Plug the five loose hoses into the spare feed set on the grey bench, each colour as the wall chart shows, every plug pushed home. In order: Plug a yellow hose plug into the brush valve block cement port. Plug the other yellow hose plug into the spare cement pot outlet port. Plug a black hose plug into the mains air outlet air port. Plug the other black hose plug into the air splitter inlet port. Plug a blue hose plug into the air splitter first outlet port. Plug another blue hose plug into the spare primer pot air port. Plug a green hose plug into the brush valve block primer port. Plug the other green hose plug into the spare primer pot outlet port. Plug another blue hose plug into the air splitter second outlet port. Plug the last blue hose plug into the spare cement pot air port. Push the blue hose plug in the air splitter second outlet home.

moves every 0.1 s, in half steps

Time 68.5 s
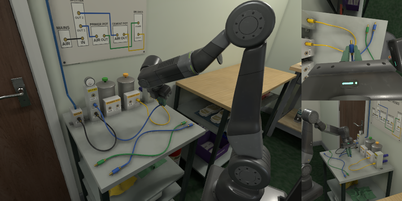C530 R517610435526591532578500437013e562511364

R433466497501460498500
R429476496502460501500
R425488494502462501500
R425496496502462501500
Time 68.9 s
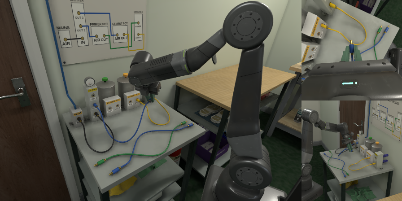C530 R502606434516590539593500462013e559512363

R425498496502462501500
R425498496500462500500
R425500496500460500500
R425504496502460501500
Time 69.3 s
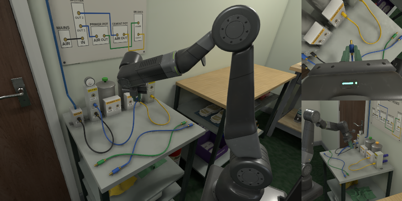C530 R487606434506590543599499487013e553514363

R427508497502462501500
R427514501501462503500
R430526505501462503500
R436534507502462501500
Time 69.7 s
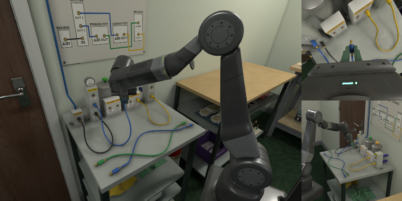C530 R470611435492590544598500519013e545517365

R443544509502460501500
R450552514499460502500
R462558518499462502500
R470560519502462501500
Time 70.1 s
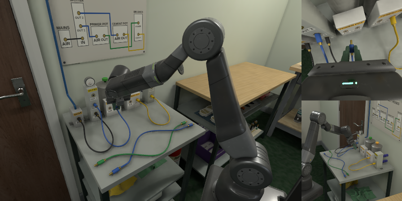C530 R460621437481590540590500543013e537522370

R478552513502466501500
R486540510501474503500
R494520506499486502500
R499506502500494500500
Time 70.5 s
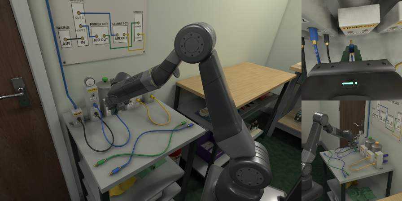C530 R456630440473589536580500560013e533525374

hold
hold
hold
R491496512
R483496524
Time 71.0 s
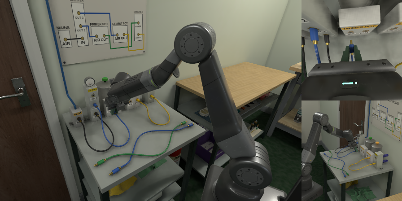C530 R456630441473589536580500560013e532525374

R482498526
R486498521
R489496517502502501500
R489498517
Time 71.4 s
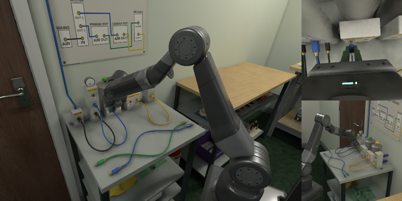C530 R452630446473589537580500560013e529528377

R487498519501500503500
R486498521
R484498522503500503500
R484498520505500504500
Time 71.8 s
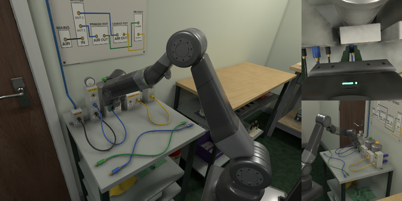C530 R451630448473589536580500560013e528530378

R484498522
R483498524
hold
R484498522
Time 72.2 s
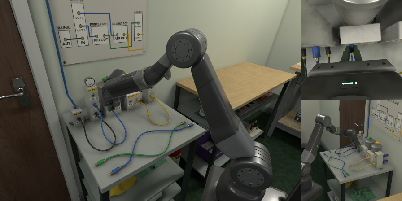C530 R451630448473589536580500560013e527530379

R489498513505500504500
R496498505503500503500
R503498499501500503500
R506498496
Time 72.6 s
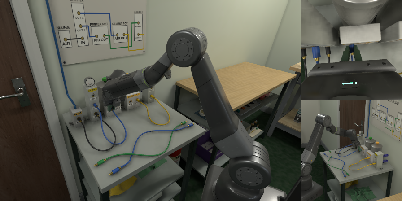C530 R451630448473589536580500560013e528529378

R506498494500500500500
hold
hold
R506498496498500499510
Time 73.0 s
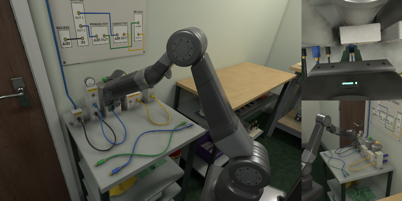C530 R451630448472589537580500560013e529529378

hold
hold
hold
hold
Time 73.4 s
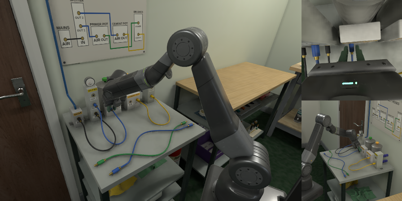C530 R451630447473589536580500560023e529529378

hold
R503494497
R510476489
R520454480500504500500
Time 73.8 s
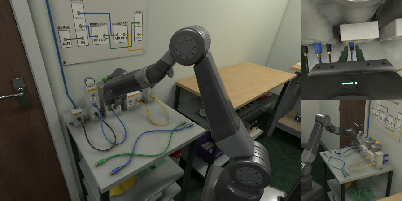C530 R452627446473589536580500560023e530527377

R540444472500516500500
R558444470500530500500
R575456474500538500500
R586472480501540498511
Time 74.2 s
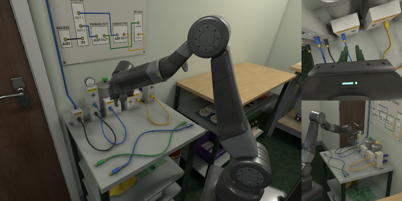C530 R466616440481589541592500540023e540520370

R590486486499540497500
R593492491498538499500
R594496493498538499500
R596496494500540500500
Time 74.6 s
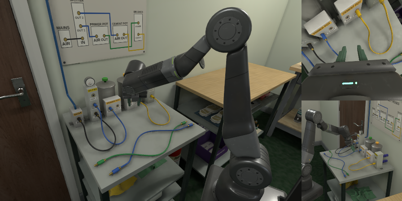C530 R485615438494590544599500513034e550515366

R595498496500540500500
R595498496498540499500
R594500498498540499500
R594500498500540500500
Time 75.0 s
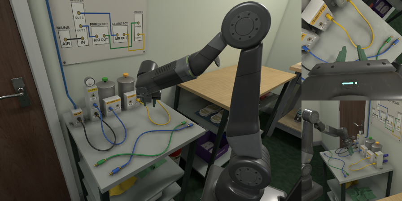C530 R505615438507590543599501483034e559512364

R593498495500540500500
R593498495498540499500
R592500497498538499500
R594504498498538499500
